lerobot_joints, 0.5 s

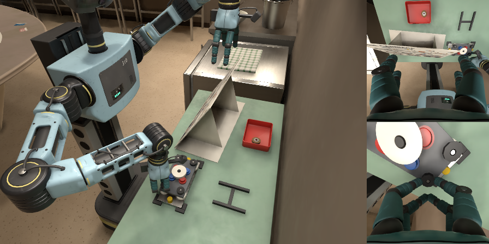R joints 85 67 -92 125 86 -91 111, 373 -248 61, -8 -6 -99, 60 -80 0, 19, tips 17 -17 130, 19 18 131, -19 5 127, -19 -5 127. L joints 127 13 -91 56 -63 115 -42, 491 88 402, 0 0 -100, 0 -100 0, 112, tips 19 66 131, 19 -66 131, -19 -66 131, -19 66 131. Torso joints 652. Base. Camera 640 -609 729, -30 68 -67, 93 37 -5
{"right_j1.pos": 84.5, "right_j2.pos": 66.6, "right_j3.pos": -91.6, "right_j4.pos": 124.5, "right_j5.pos": 86.3, "right_j6.pos": -91.3, "right_j7.pos": 111.4, "right_grip.pos": 17, "right_thumb_x.pos": 17.2, "right_thumb_y.pos": -16.5, "right_thumb_z.pos": 130.3, "right_index_x.pos": 18.6, "right_index_y.pos": 18.3, "right_index_z.pos": 130.9, "right_middle_x.pos": -18.6, "right_middle_y.pos": 4.9, "right_middle_z.pos": 126.8, "right_ring_x.pos": -18.6, "right_ring_y.pos": -5.3, "right_ring_z.pos": 126.7, "left_j1.pos": 126.7, "left_j2.pos": 13.5, "left_j3.pos": -91.4, "left_j4.pos": 55.8, "left_j5.pos": -62.8, "left_j6.pos": 115.2, "left_j7.pos": -41.9, "left_grip.pos": 100, "left_thumb_x.pos": 18.6, "left_thumb_y.pos": 66.1, "left_thumb_z.pos": 131.0, "left_index_x.pos": 18.6, "left_index_y.pos": -66.1, "left_index_z.pos": 131.0, "left_middle_x.pos": -18.6, "left_middle_y.pos": -66.1, "left_middle_z.pos": 131.0, "left_ring_x.pos": -18.6, "left_ring_y.pos": 66.1, "left_ring_z.pos": 131.0, "t1.pos": 651.5, "forward.pos": 0.0, "left.pos": 0.0, "turn_left.pos": 0.0}

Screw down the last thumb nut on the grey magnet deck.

{"right_j1.pos": 83.0, "right_j2.pos": 66.5, "right_j3.pos": -89.9, "right_j4.pos": 123.7, "right_j5.pos": 88.4, "right_j6.pos": -90.6, "right_j7.pos": 134.9, "right_grip.pos": 1, "right_thumb_x.pos": 18.7, "right_thumb_y.pos": 4.5, "right_thumb_z.pos": 120.8, "right_index_x.pos": 17.6, "right_index_y.pos": -13.3, "right_index_z.pos": 113.3, "right_middle_x.pos": -18.6, "right_middle_y.pos": -13.6, "right_middle_z.pos": 115.3, "right_ring_x.pos": -18.6, "right_ring_y.pos": 13.7, "right_ring_z.pos": 115.2, "left_j1.pos": 126.5, "left_j2.pos": 13.3, "left_j3.pos": -91.6, "left_j4.pos": 55.2, "left_j5.pos": -63.0, "left_j6.pos": 115.2, "left_j7.pos": -42.4, "left_grip.pos": 100, "left_thumb_x.pos": 18.6, "left_thumb_y.pos": 66.1, "left_thumb_z.pos": 131.0, "left_index_x.pos": 18.6, "left_index_y.pos": -66.1, "left_index_z.pos": 131.0, "left_middle_x.pos": -18.6, "left_middle_y.pos": -66.1, "left_middle_z.pos": 131.0, "left_ring_x.pos": -18.6, "left_ring_y.pos": 66.1, "left_ring_z.pos": 131.0, "t1.pos": 651.6, "forward.pos": 0.0, "left.pos": 0.0, "turn_left.pos": 0.0}
